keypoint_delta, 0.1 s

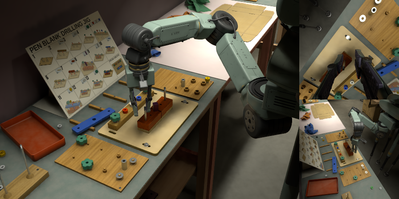R -47 675 960, 0 100 0, -99 0 -17, 29. Base. Camera 1668, -2 56 83, 100 3 0

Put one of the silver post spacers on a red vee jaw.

R481508454500500495500500498
